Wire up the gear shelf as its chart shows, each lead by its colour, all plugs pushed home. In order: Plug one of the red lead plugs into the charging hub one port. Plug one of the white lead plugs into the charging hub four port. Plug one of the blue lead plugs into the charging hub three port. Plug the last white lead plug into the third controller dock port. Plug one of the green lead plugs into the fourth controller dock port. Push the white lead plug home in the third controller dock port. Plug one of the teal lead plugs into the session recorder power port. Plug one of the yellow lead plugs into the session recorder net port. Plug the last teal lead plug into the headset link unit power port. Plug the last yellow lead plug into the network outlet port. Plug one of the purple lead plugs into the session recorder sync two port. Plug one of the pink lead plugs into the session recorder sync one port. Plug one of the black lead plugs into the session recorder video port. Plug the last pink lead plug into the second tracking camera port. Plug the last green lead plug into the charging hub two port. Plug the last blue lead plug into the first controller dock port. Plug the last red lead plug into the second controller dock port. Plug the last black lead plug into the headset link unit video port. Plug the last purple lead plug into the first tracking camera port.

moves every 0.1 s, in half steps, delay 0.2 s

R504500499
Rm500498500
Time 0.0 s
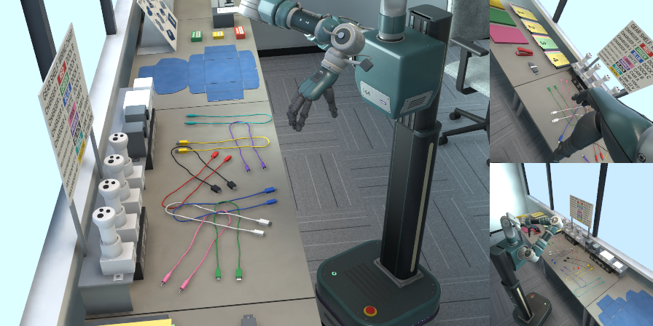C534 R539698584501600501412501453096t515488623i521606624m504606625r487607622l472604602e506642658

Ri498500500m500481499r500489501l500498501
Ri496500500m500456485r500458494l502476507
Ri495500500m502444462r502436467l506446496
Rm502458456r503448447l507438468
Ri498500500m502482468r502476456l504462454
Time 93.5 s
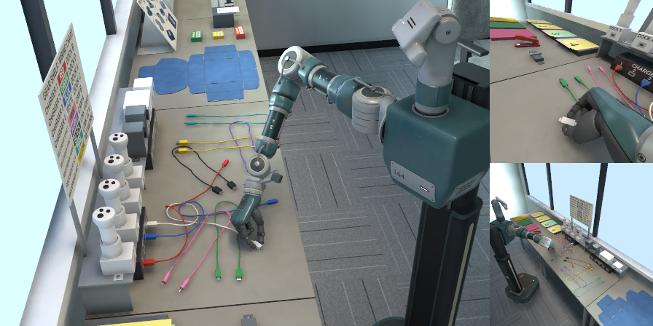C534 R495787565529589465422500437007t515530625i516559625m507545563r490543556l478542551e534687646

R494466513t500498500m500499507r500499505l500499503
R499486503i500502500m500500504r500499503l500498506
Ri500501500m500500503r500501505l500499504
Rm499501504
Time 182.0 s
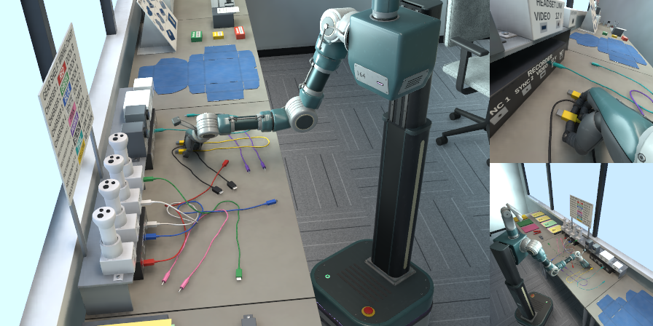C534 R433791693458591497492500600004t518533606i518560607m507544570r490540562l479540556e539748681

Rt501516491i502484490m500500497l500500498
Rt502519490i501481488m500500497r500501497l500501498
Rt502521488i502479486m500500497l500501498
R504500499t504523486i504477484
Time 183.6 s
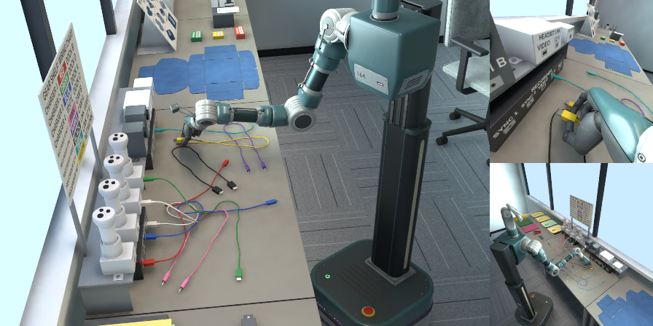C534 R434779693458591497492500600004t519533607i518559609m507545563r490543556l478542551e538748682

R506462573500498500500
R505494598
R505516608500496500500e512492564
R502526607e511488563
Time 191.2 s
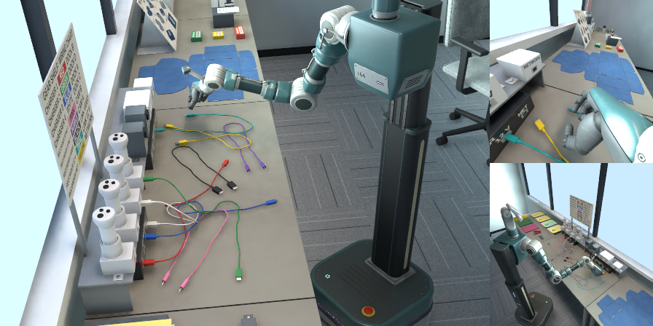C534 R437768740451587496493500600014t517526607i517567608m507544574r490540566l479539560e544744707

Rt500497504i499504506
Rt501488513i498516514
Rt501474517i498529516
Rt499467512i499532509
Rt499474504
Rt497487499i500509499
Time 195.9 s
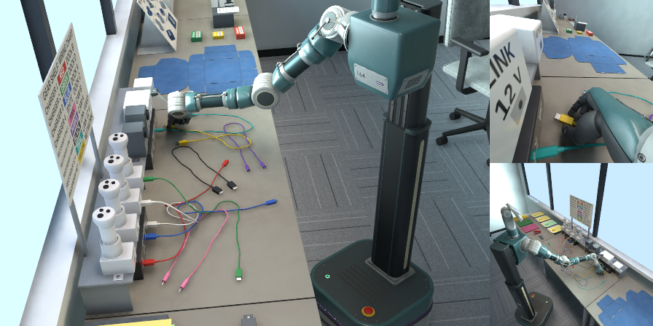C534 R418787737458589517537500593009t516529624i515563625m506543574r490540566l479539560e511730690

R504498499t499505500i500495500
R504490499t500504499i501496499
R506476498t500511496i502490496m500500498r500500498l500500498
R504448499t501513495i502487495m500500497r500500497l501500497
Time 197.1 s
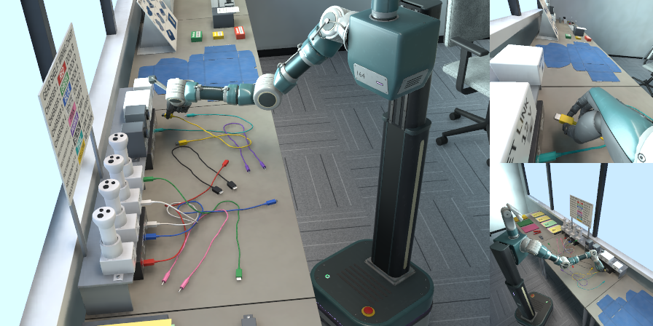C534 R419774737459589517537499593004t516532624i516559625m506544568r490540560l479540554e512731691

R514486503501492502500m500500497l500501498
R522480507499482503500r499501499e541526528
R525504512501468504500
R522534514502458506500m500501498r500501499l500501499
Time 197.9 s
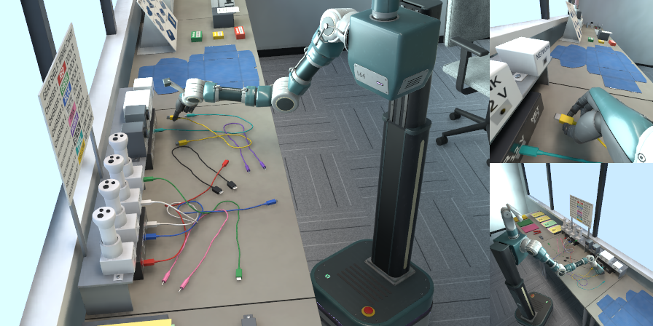C534 R423779739451587503506500600005t516532624i516559625m506545563r490542556l478542551e527740700

R473504496i501492498
R486500497i501493498
hold
hold
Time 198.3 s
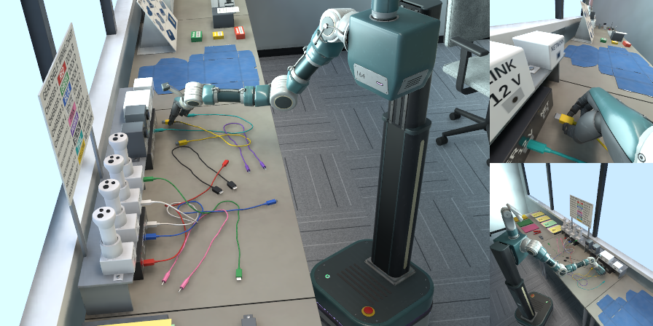C534 R418782739450587499497499600005t516532624i516559625m506545563r490543556l478542551e526738701

hold
R490498499499498503500
R478496500499496503500
R480494499
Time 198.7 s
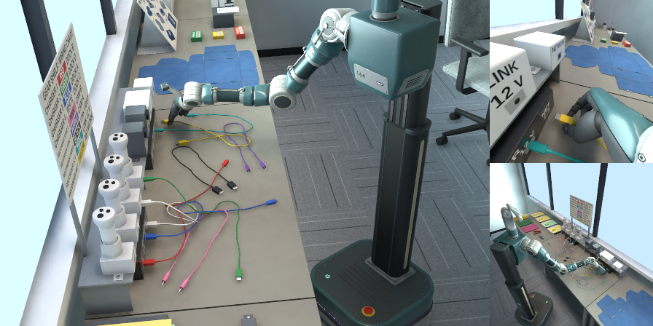C534 R417782739450587499497499600005t516532624i516559625m506545563r490543556l478542551e525738701

R489496498500498500500
R496496501
hold
hold
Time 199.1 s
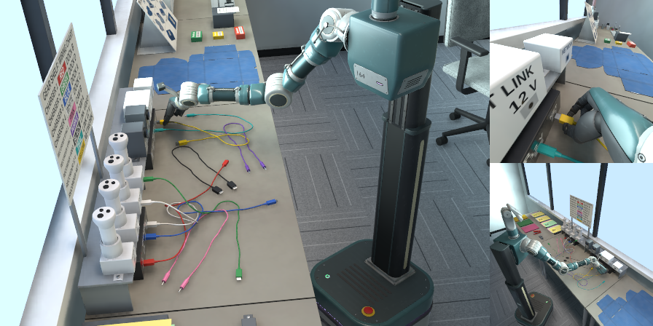C534 R413782739449586498495500600005t516532624i516559625m506545563r490543556l478542551e522736700

hold
R502498499
hold
R497498499
R494498499498498501500
R494496499
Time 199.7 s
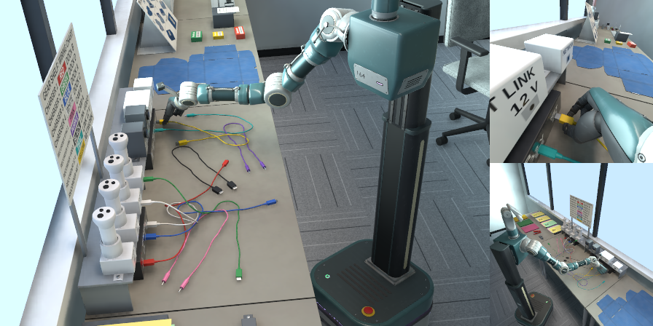C534 R413782739449586498495500600005t516532624i516559625m506545563r490543556l478542551e521735700

R499496498501500502500
Rt502509498i501490497
R501498497t503511497i502488496
Rt503513496i502487495
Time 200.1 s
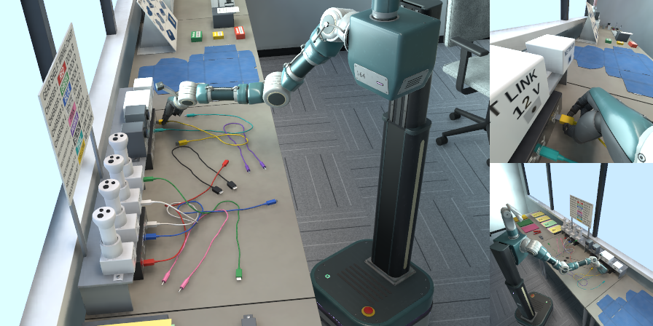C534 R412782739449586498495500600005t515533624i516559625m506545563r490543556l478542551e520735700

Rt503515495i503485494
R499496498500502500500t503519493i503481492
R495496496499510498500t504525490i505475489
R491494494499520496500t504526489i505475488
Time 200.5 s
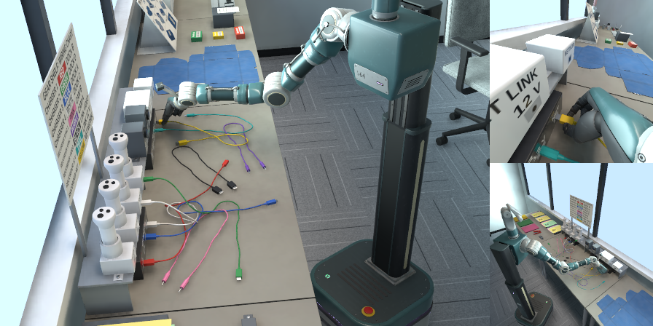C534 R412782739449586498495500600004t515533624i516558625m506545563r490543556l478542551e520735700

R490494492499516496500t505526489i505474488
R490494492
R493496497
hold
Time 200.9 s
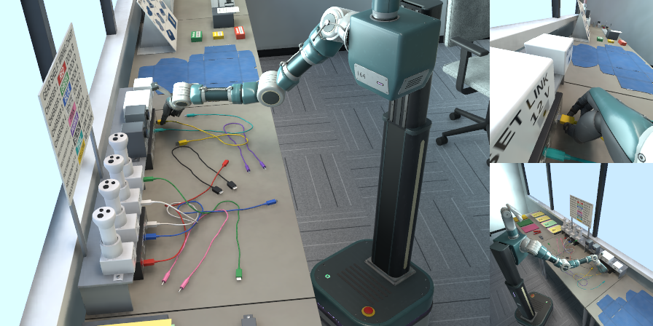C534 R410782738452588502505500600003t514534624i516559625m506545563r490543556l478542551e515732697

R496496498
hold
Rt507526489i505472486
R493496497t508527489i506471486
R489496498500502500500
R486494497500504500500
R485494496500506500500
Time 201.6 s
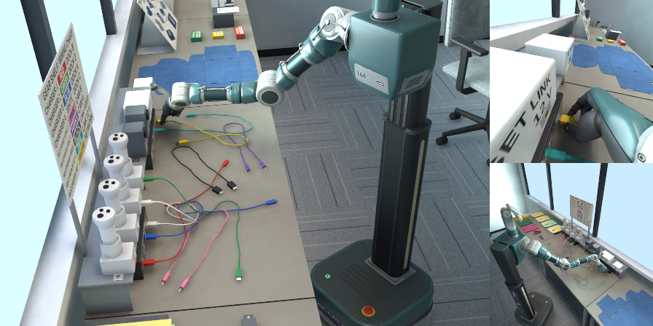C534 R410781738452588502505500600003t514534623i516559625m506545563r490543556l478542551e514731697

R485494496500506500500
R484494494500504500500
R484496494500504500500
R484496494t507527488
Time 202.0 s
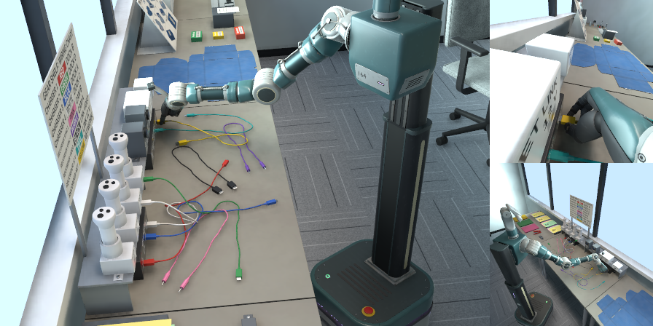C534 R409781738454589504510500600002t512535623i516559625m506545563r490543556l478542551e511728696

R485496496
R488496496501500504500
hold
hold
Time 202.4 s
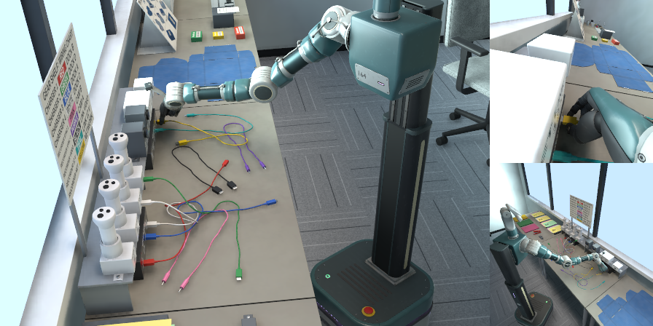C534 R408781738455589505512500599001t508536622i516559625m506545563r490543556l478542551e508726695

R492496496501494502500
R496496498501490502500
R499498498499486503500
R503498501499486503500
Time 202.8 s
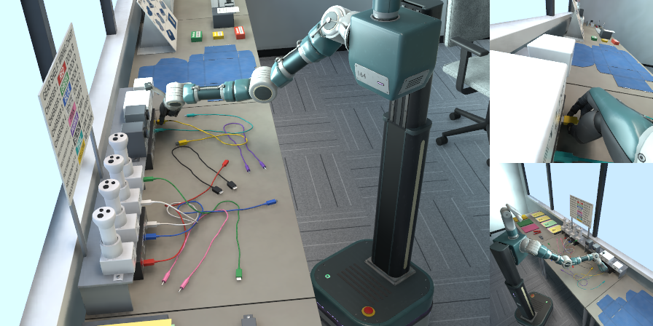C534 R408781738455589506512500599001t507537622i516560625m506545563r490543556l478542551e509727695

R503496501501486502500
R504496499500488500500
R504496499500492500500
hold
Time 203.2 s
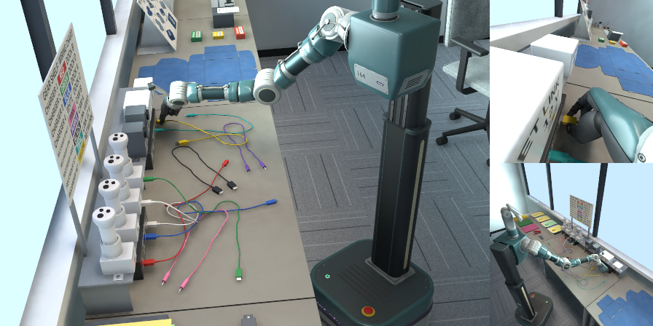C534 R409781739454589501503500600002t509536623i516559625m506545563r490543556l478542551e513730697

hold
R502498499t508524491i505473488
R499498498t508519494i504478491
Rt507515495i503482493
Rt507513496i502484494
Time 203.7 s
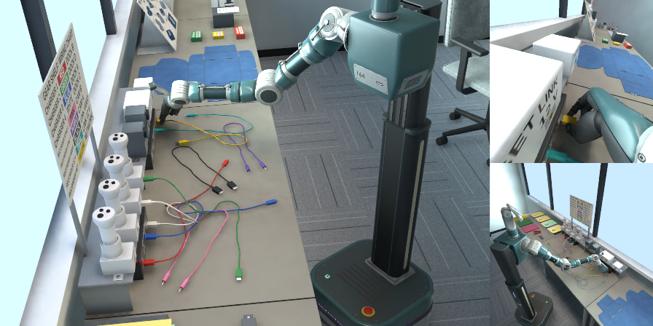C534 R409781739454589500499500600002t510535623i516559625m506545563r490543556l478542551e514731698

Rt506511497i502486495
Rt506510498i502488496
Rt506509497i502489496
Rt506509498i502490497
R503498501t505508498
Ri501491497
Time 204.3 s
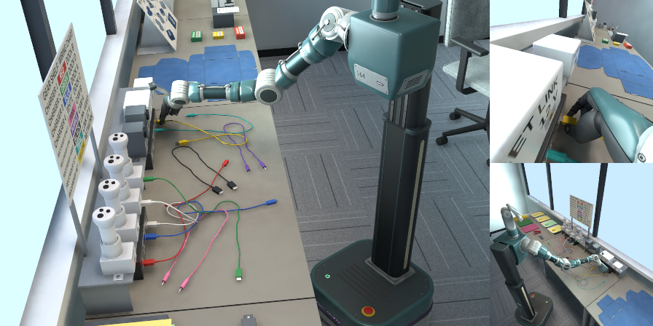C534 R409781739454589500499500600004t512534624i516559625m506545563r490543556l478542551e514730698

Rt504509498
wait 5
Rt502509497
Rt501504499i501496499
Rt500499500i500501500
R503496498
Rt501498500i500502500
R504498499500496500500t501498500i500502500
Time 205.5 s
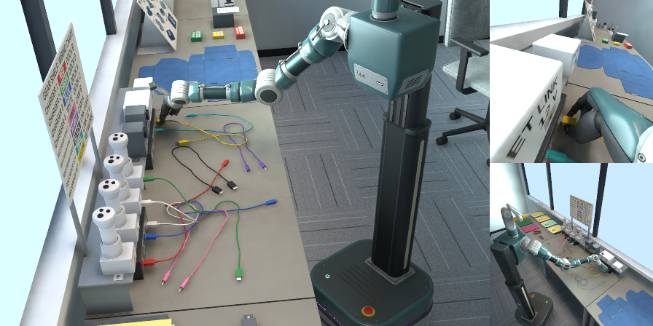C534 R409781739454589500499500600005t512532624i516560625m506545563r490543556l478542551e514730698

R506498501501494502500t500497500i499503500
R521500503499496503500t501496500i499505500m500500503r500498503l500499501
R536502503501498504500t502497500m500499507r500498506l501498505
R537502502500496507500m500499504r500499505l500498504
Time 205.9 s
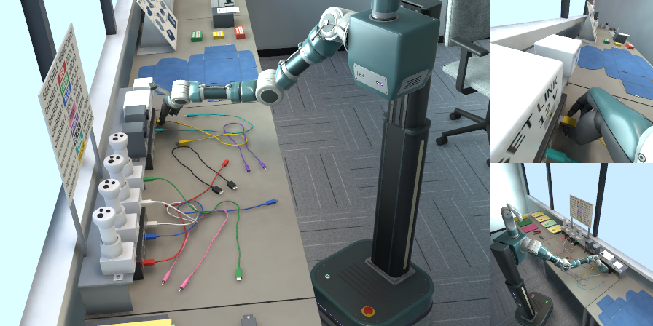C534 R409781739454589499497500600009t512530624i516562625m506545563r490543556l478542551e515731699

R529502500499494506500m500499506r500500503l501498506
R517502501m500500505r500500502
Rm500500505r500500502l501499504
Rr500500502l500500502
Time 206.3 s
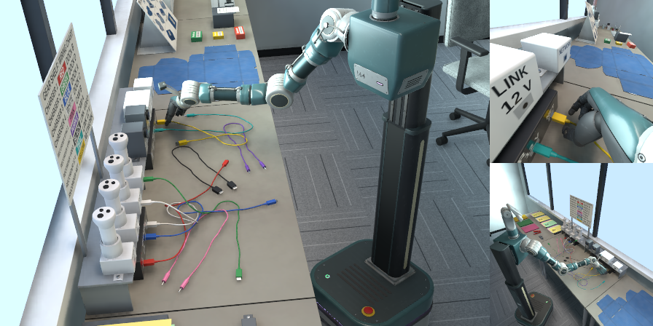C534 R415782739451587497494500600013t514527624i515567626m506544569r490541561l478540556e524737701

R502498499m500500502r500500502
Rr500500502
Rr500500502
R503496501
hold
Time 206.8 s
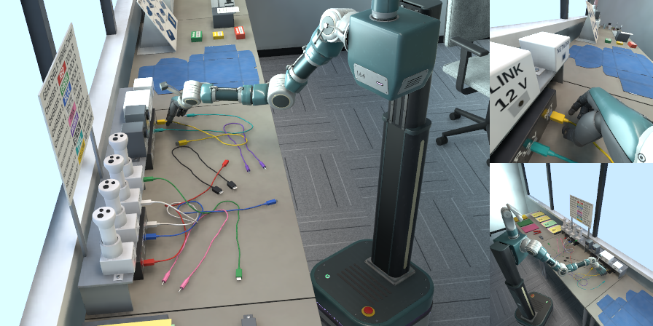C534 R416782739451587497493500600013t514527624i515567626m507543574r490541565l479539559e524737701

hold
hold
R518464502i500501500
R536436503
R554440502501500502500
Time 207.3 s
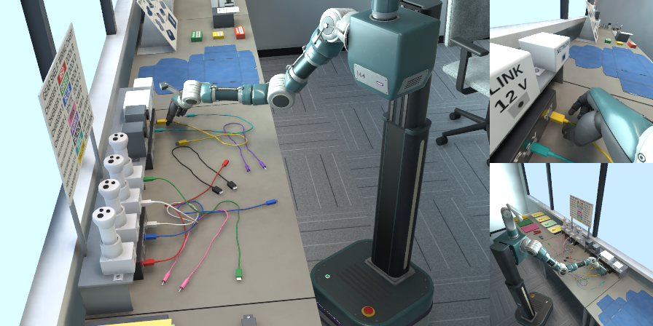C534 R416781739451587497493500600013t514527624i515567626m507544574r490541566l479539559e524737701

R564464503
R563478504
R554482502e544512516
R547486502
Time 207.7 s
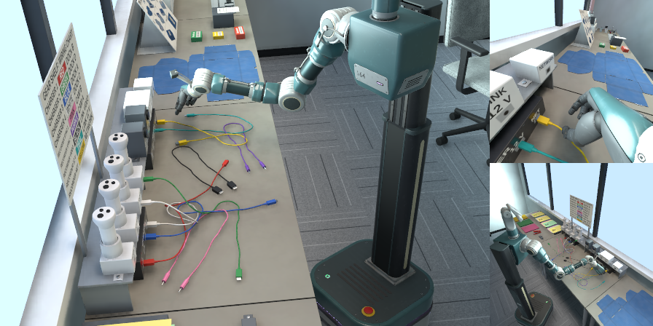C534 R427771740450587497494499600014t514527624i515568626m507544574r490541566l479539559e534742704

R540488502
R524492501
hold
hold
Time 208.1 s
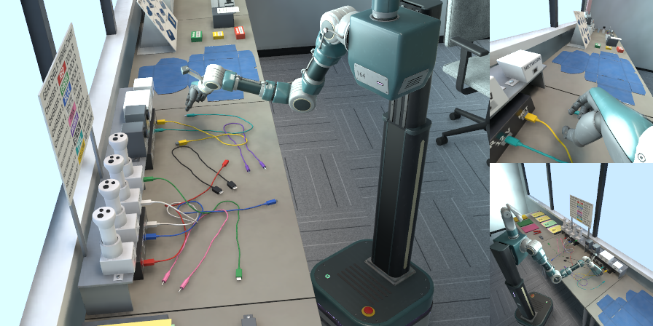C534 R436768741450587497494499600014t514527624i515568626m507544574r490541566l479539559e543744706

hold
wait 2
Rt501498500i500502500
Rt500491502i499511502
Rt500477502i499525501
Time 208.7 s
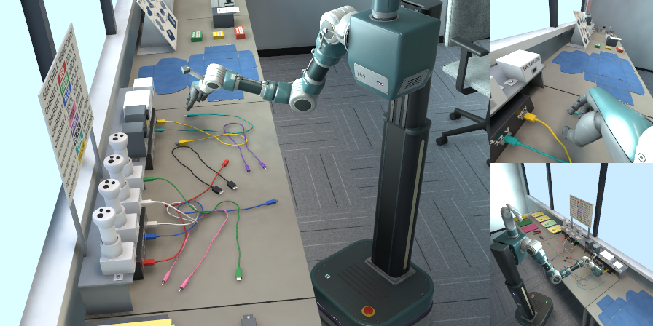C534 R437768741450587497493500600014t514527624i515568626m507544574r490541566l479539559e544744706

Rt500468500i500532499
Rt501470497i501526496
hold
hold
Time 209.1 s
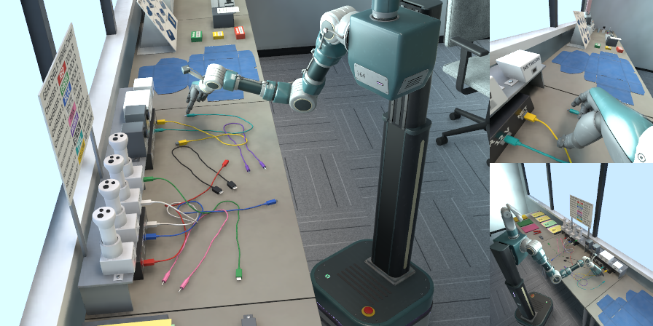C534 R436768741450587497493500600055t515500626i514596626m506544574r490541566l479539559e544744706

hold
Ri500501500
Rt500507501i500491502
R497504499t500513502i500485502
R492508498t500515500i500484497
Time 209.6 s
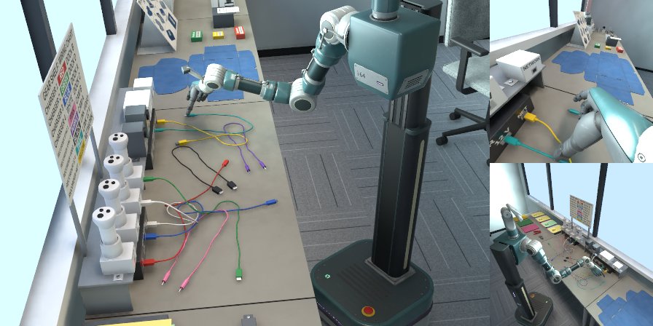C534 R436768741450587497493500600072t515488623i515606623m506544574r490541566l479539559e544744706

R489510498t500513495i500488492
R486510497t499511489i500489484
R487510499t501512484i501489486
R489510498t501510487i501490491
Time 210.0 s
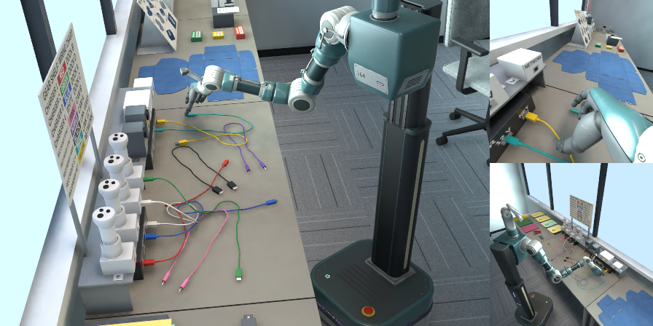C534 R435770741450587497493500600046t515504623i515587622m506544574r490541566l479539559e542744705

R489510498t501512492i501490497
R487510499t500510497i501490500
R487510499t501511499i501495500
R489512498t501508500i501495500
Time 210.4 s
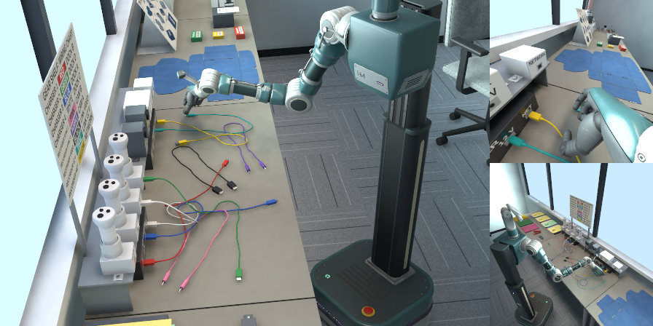C534 R431772740450587497493500600026t516518607i516573608m506544574r490541566l479539559e540744704

R489512498i501496500
R490512499t499495499i500497499
R487508499t500497499i501494498m500500497r500500498l500500498
R486508497t500500499i500499500m499500500r500500501l501500500
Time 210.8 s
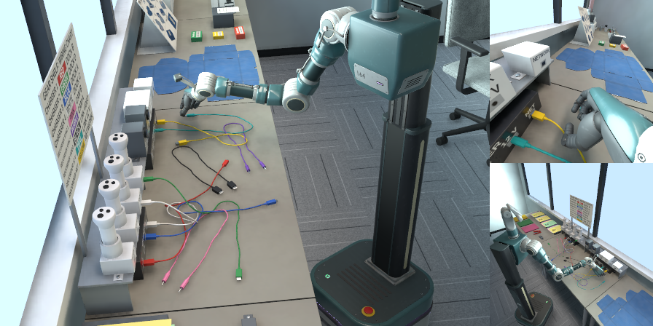C534 R428775740450587497493500600011t517529607i518566608m506544574r490541566l479539559e537743704

R489506498t501503500l500500501
R487504499t500504500m500500502
R474504498500498500500t500501500i500499499m501500500r499500500l500501500
R466506496t500501500i499500500l501500500
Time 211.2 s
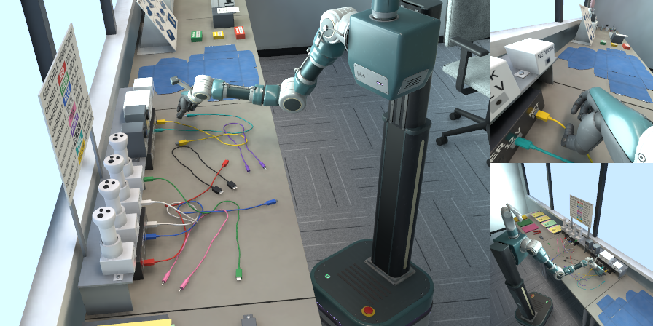C534 R425778740450587497494500600011t517528606i518563608m506543574r490540566l479539559e534742703

R472504497500500500500t500501500
R487500499i500501500
Rm499500500
R502496499
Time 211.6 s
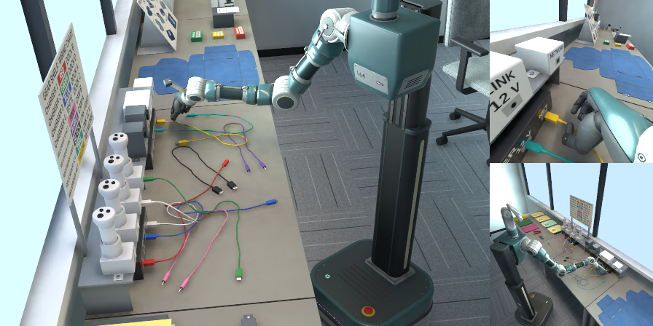C534 R419779740451587497493500600009t517530606i518563608m507543574r490540566l479539560e528739702

hold
hold
R496508498
R488518496
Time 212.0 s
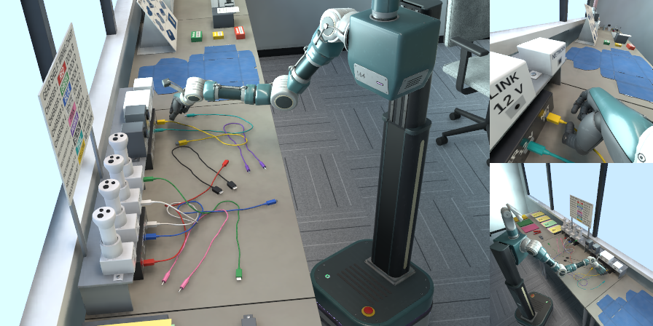C534 R418779740451587497493500600008t517530606i518564607m506543574r490540566l479539560e527739701

R483526497
R485528496
R493522497
R499510498
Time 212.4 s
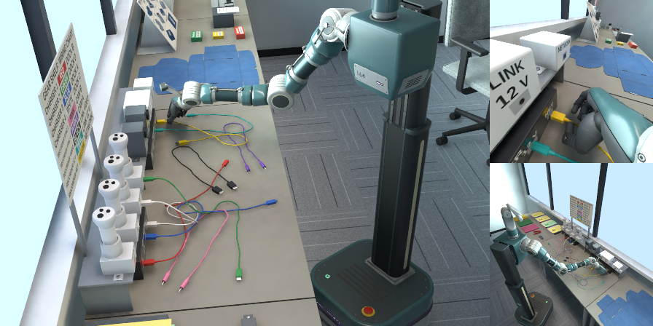C534 R415784739451587497493500600008t517530606i518564607m506543574r490540566l479539560e524737700

R504502499
hold
hold
hold
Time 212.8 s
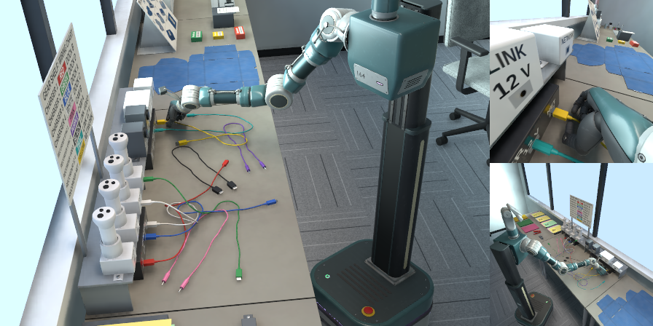C534 R414786739451587497493500600008t517530606i518564607m506543574r490540566l479539560e522736699

R502498499t500502500i500498500
Rt500505500i500496500
R500498500i500496500
Ri500495500
R502496499i500495500
R502494499t500501500i500495500
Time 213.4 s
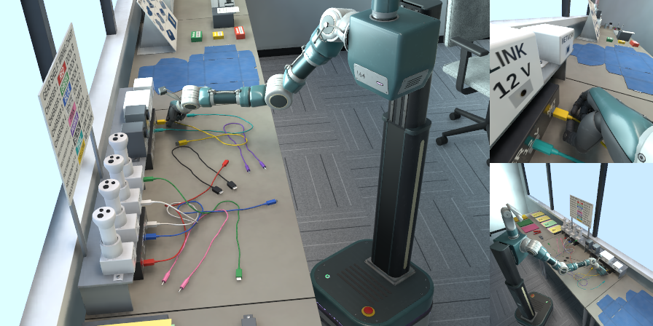C534 R414786739450587497493500600003t517534606i518561608m506543574r490540566l479539560e522736699

R496494498498500501500t500502500i500495500
R488494496t500502500i500495500
R482494495499500503500t500503500i500495500
R476492492501498504500t501501499i501497499
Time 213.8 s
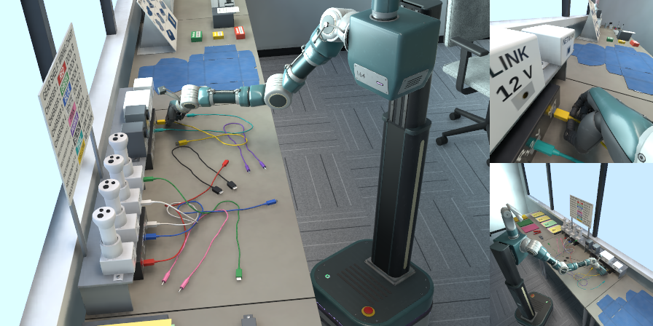C534 R413786739451587496493500600000t517536606i519556608m506543574r490540566l479539560e521736699

R470492491t502507496i502492495m500500498r500500497l500500498
R467490491t503512492i503487491m500500497l500500497
R472492490t503514492i503485491l501500497
Rm500500497r500500497l501501497
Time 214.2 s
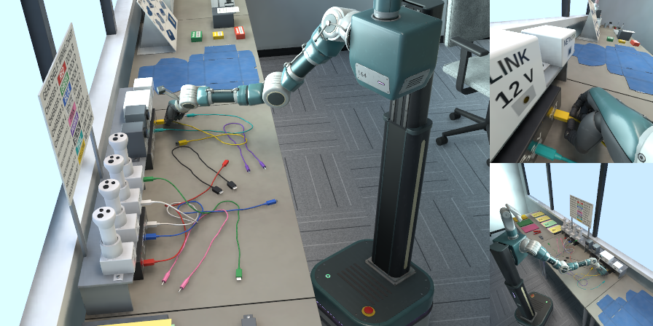C534 R412786739450587497494500600000t517537605i519555607m506543573r490540565l479539559e519734699

Ri503486493m500500497
Rm500500497r500500497l500500498
R476490492l500500498
R489494498t502508495i502492496m501500500r501500500l501500500
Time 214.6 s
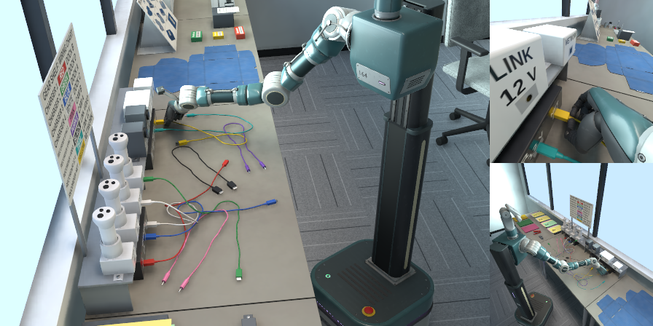C534 R412786739450587497494500600000t517537605i519555606m506543569r490540561l479540555e518734698

R503498501500500500500t501498500i500504500m500499503r500500503l500500502
R504498499t500491502i498512501m500500505r500500504
R505494497t499488503i497513501m500500506r500500504l500499505
R516480499t500487504i497513503m500501504r500500502
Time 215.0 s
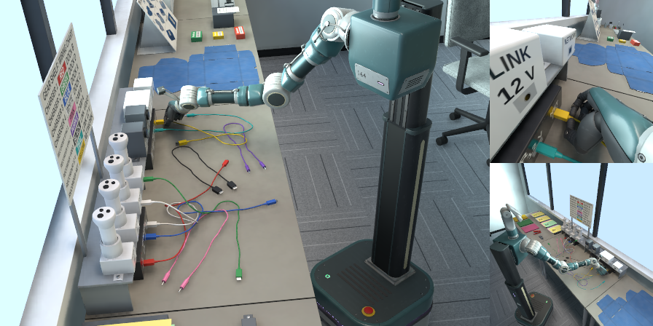C534 R412786739450586497494500600000t518537605i520556606m506543570r490540562l479540556e520735699

R533464507t500495500i499506501r500500502l500500502e531514520
R557454524t500500498i500501500l500500501
R577454543501498497500i500498500
R585468559501498494500t500501499
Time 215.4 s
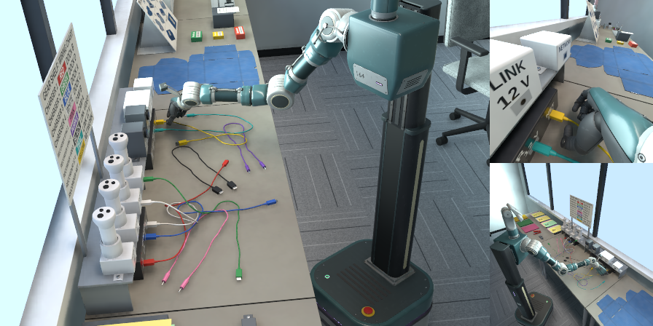C534 R416782740450587497493500600017t517525608i517569608m506544574r490540565l479539559e524737700

R583486567500498493500
R571508559500498493500e553502539
R552524545e539500529
R529530526
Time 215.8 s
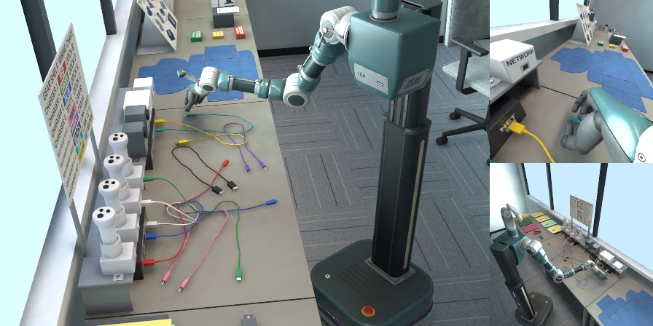C534 R434777753454589496492500600014t517526606i517567608m506544574r490540566l479539560e539741709

R514530510
R504520499
R501510497
hold
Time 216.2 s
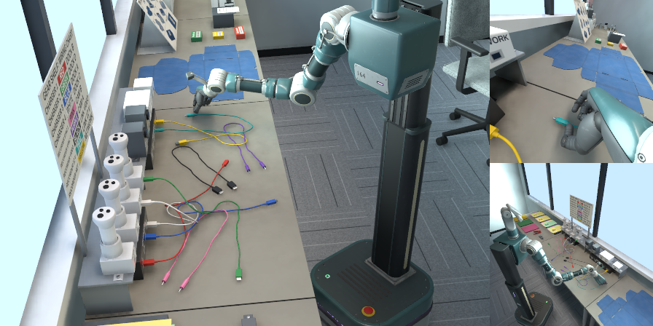C534 R440783758455589496492500600014t517526606i517567608m506544574r490540566l479539560e545742713

hold
hold
R496510501
R489524502499500498500
R488530501
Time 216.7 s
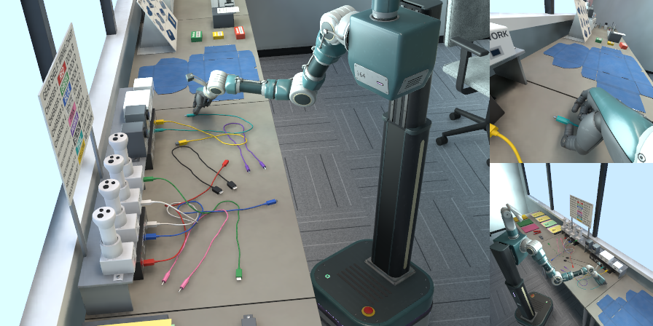C534 R439784758455589496492500600014t517526606i517567608m506544574r490540566l479539560e545742712

R490528499
R494522499
R499514498
R501506497
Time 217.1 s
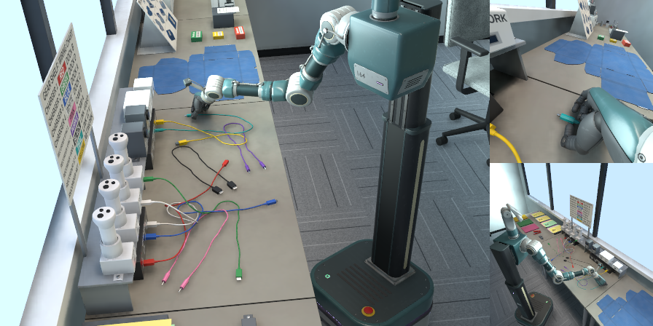C534 R437790758455589496492501600014t517526606i517567608m506544574r490540566l479539560e541741711

hold
hold
R502504499t500504500i500495500
R503502501500500500500
